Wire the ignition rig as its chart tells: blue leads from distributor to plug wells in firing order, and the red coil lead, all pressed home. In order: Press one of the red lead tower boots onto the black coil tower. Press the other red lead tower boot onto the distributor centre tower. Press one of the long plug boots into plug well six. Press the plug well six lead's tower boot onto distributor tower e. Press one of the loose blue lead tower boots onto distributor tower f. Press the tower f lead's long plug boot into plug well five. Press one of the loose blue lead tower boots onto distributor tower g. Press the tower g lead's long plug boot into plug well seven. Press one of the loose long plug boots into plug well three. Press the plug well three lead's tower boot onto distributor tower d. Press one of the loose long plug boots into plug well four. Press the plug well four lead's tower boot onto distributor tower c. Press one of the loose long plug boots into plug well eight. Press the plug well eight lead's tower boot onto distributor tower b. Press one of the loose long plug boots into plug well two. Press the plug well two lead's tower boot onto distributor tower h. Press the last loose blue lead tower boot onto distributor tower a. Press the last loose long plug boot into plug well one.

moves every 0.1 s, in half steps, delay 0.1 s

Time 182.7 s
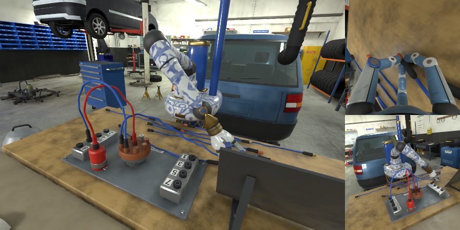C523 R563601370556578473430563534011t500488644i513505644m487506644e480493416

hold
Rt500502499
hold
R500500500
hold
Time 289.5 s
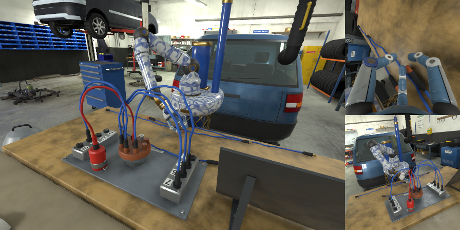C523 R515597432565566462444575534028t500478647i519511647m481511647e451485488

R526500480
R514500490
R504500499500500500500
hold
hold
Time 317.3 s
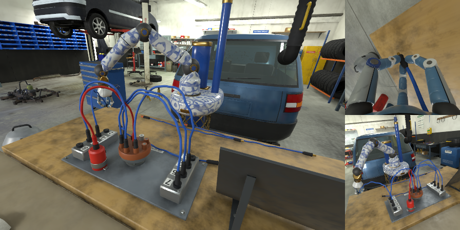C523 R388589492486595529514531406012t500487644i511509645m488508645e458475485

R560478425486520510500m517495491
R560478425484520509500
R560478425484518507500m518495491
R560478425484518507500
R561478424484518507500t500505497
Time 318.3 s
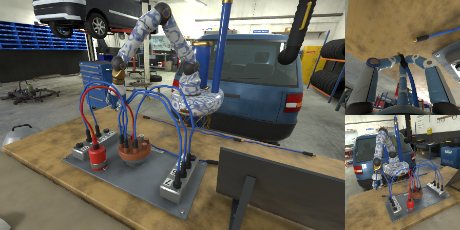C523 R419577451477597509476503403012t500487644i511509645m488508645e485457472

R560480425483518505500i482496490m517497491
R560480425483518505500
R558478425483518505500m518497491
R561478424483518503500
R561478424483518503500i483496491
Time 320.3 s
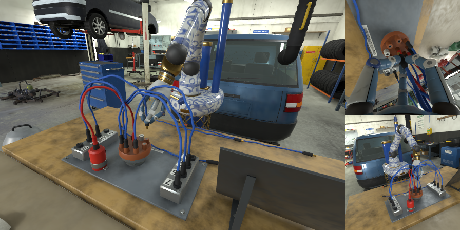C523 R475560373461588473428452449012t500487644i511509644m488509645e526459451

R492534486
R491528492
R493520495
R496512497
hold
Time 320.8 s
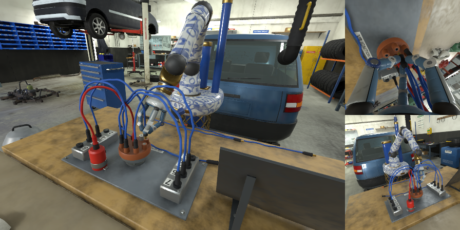C523 R473567370461588472427452450012t500487644i511509644m488509645e525463446

hold
Rm518496490
hold
R500502500
R500506498504500499500
R499510496508500499500
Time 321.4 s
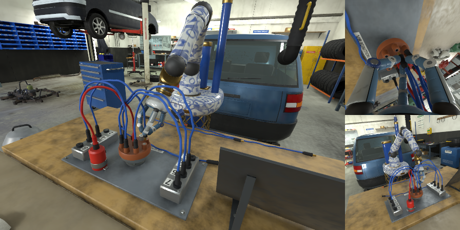C523 R473568370461588472428452450012t500487644i511509644m488509645e525463446

R499512496511500498500
R498510498509500497500
hold
hold
hold
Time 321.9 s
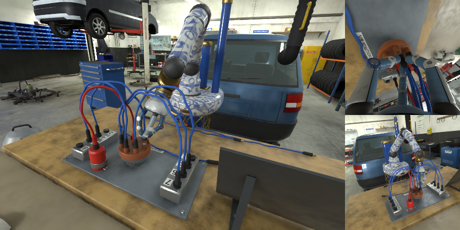C523 R473571370463590478427457447012t500487644i511509644m488509645e524465444

R498500500
R498504500
R496506499
R494508501m518497490
R494508501
R496510501i483495491
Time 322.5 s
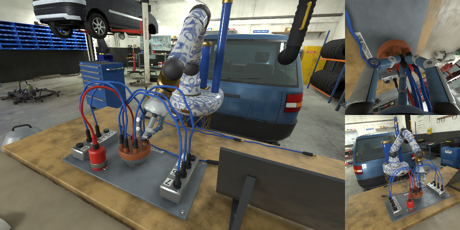C523 R472572370463590478427457447012t500487644i511509644m488509645e523466443

R500510500
R502512500t499503498m518497491
R500514500t499503498i483496491
R500514500t499503499i484496492
R500512500t499503499i485496492
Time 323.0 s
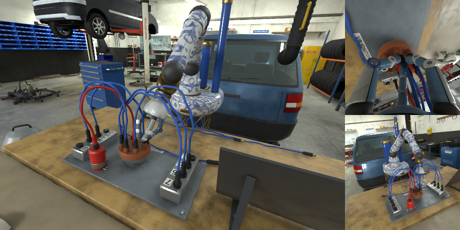C523 R472574370462590478427456448012t500488643i511510644m488509645e523467442

Rt499502499i484495491m517497492
Rt499502499
R500500500
Rt499502500
Rt499502499m519495490
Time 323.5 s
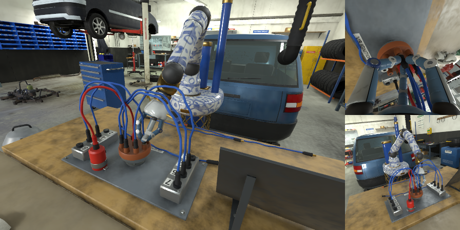C523 R472574370462590478427457447012t500488643i511510644m488510645e523467442

Rt499502499i483494491
Rt499502499
Rt499502499
Rt499509495i475490484m528489481
Rt499515492i470486478m533486474
Rt499514492i469486477m533486474
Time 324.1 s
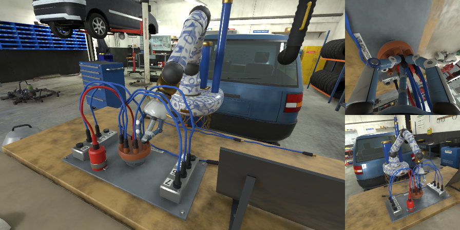C523 R472574370462590478427457447011t500489643i511509644m489509644e523467442

Rt499514492m533486473
Rt499513492m533486474
Rt499513492i469486476m532487475
Rt499513493m532487476
R498504500498500500500
R498510500498500498500
R498514500499500496500
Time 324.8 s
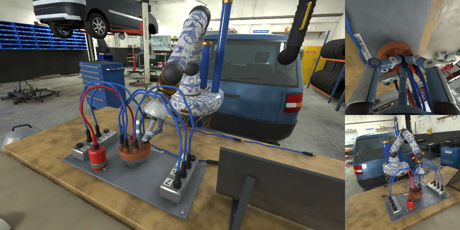C523 R472575370463590477427457448010t500489643i511509644m489509644e523467442

R498520500
R498524500498500498500t499512493i469486476m531488477
R498528500t499511494i470487478m531488478
R498524498t500517489i474481479m526481478
hold
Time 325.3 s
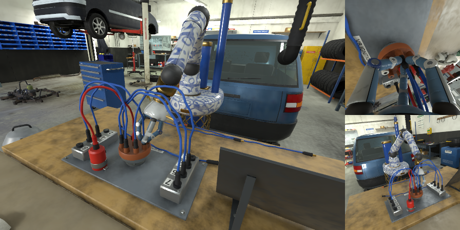C523 R472577370464590475426456449010t500490642i510510644m489510644e522468441

hold
hold
R498518500t500508495i486490491m515490491
R498514500t500500501i499500500m501500500
R498510500t500499500i501500500m499500500
R498504498t500498500i501500500m499500500
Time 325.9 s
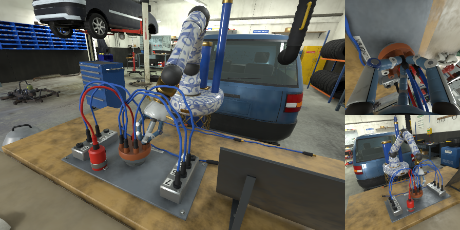C523 R472577370464590476426457448013t500490642i512511644m487511644e522468441

R498498498
hold
R500498500
R500498500
R504496503
R511494508
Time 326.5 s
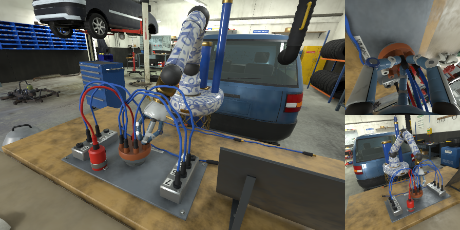C523 R472577370465590476426457448015t500488642i513511644m486510644e522467442

R523486516
R535480522i498499499m502499499
R538474527
R538472527t500497502i501500501m499500501
R531476522t500494503i504500502m496500502
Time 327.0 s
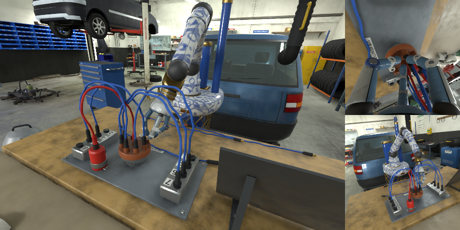C523 R480572375465590476426457448014t500488642i512511644m487510644e528461448

R520482514t500493503i505500502
R509492506t500494502i504500501m496501501
Rt500496502i503500501
R500500500
hold
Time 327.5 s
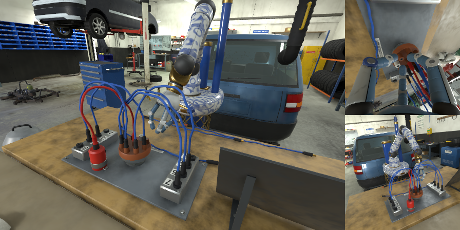C523 R484569377465590476426457448027t500479647i518510646m482511646e529459451

hold
B499496500
B498488500
B497480500
B496472500
B495465500
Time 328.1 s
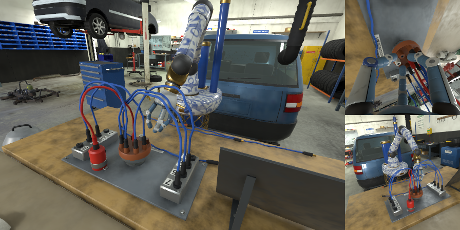C523 R478569381465590476426457448027t500478647i518510646m481511646e523459455

B494458500
B493453500
B492448500
B492446500
B491444500
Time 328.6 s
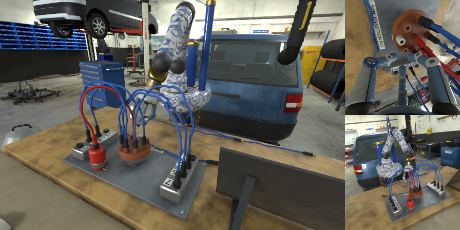C523 R458569394465590476426457448027t500478647i518510646m481511646e501459469

B491443500
B492444500
B492447500
B492450500
B493455500
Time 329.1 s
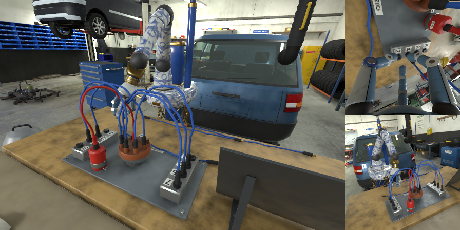C523 R433569410465590476426457448027t500478647i518510646m481511646e476459484

B494461500
B495468500
B497476500
B498484500
B499492500
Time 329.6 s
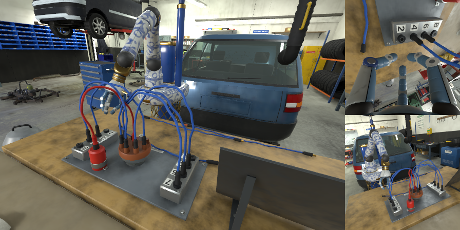C523 R418569419465590476426457448027t500478647i518510646m481511646e463459493

hold
hold
hold
hold
R503500505504496503500
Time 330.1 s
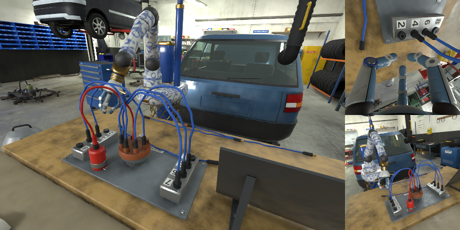C523 R417569420465590476426457448027t500478647i518510646m481511646e463459493

R508502512507490505500
R516506523515482509500
R525510533522474514500
R531512542529464517500
R538514549537456519500
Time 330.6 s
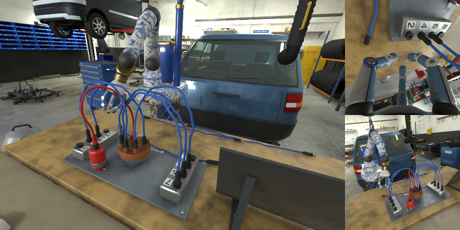C523 R421570425461590482439459432027t500478647i518510646m481511646e467459494

R541514556543454520500
R542516558545452520500
R544516559548452517500
R544516559548452515500
R544518561550454513500
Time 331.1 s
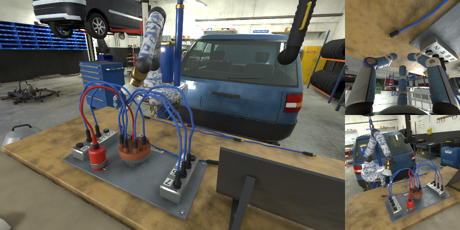C523 R432574441451587498481487403027t500478647i518510646m481511646e474459496

R544518561551454511500
R544518559553456510500
R544518559553456508500
R544518559556458506500
R544518559556458504500
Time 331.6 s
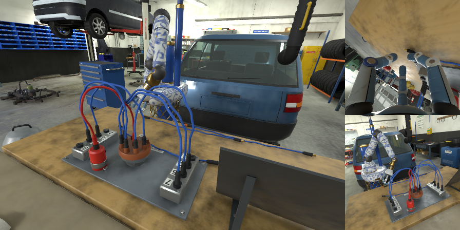C523 R444579458441579514523533409027t500478647i518510646m481511646e480462494

R544518559557460502500
R542518558557462500500
R541522554555466498500
R538526549551470497500
R529534540541476497500
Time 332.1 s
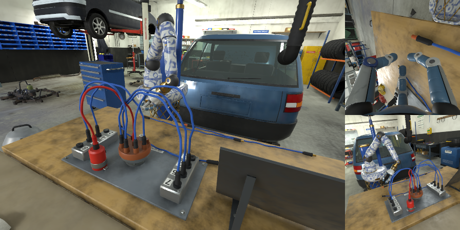C523 R455584473433568529550570450027t500478647i518510646m481511646e485469489

R521538532531484497500
R515538521521490498500
R508536510511494498500
R503528505
R500518502
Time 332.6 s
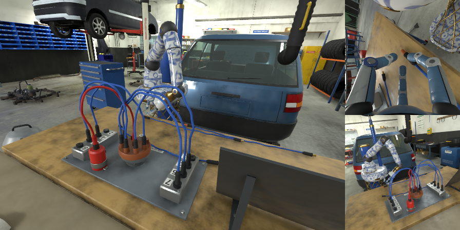C523 R460594479430563534556578472027t500478647i518510646m481511646e489478483

R500508500
hold
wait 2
R498500500
R496502499
R494504499500498500500
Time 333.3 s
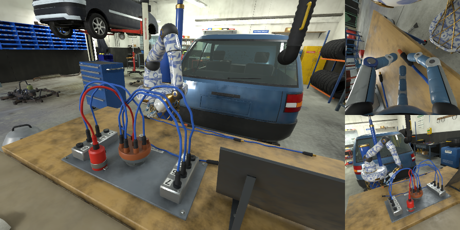C523 R460595479430563534556578472027t500478647i518510646m481511646e489479483

R492506499500496498500
R492508499500496498500
R490508498500496500500
R492506499
R492506499498498498500
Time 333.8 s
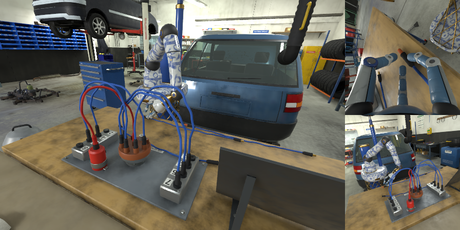C523 R458597479430563532558577474027t500478647i518510646m481511646e489480482

R494508499498498498500
R496510499500498500500
R498510500
R498512502
R500512502
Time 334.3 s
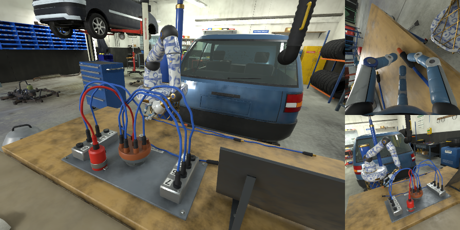C523 R456600479429564531558577474027t500478647i518510646m481511646e490482481

R500510500
R500510500
R498512500
R500498500i501502501m499501501
hold
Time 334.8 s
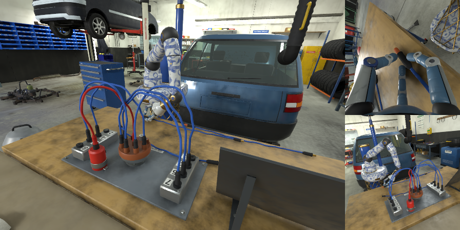C523 R457602479429564531558577474025t500478647i518507646m482508645e490483480

Ri501503501
hold
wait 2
R496500501t500504500i497499500m503499500
R494502501t500509500i492496500m508496500
R494508501t500503499i498499499m502499499
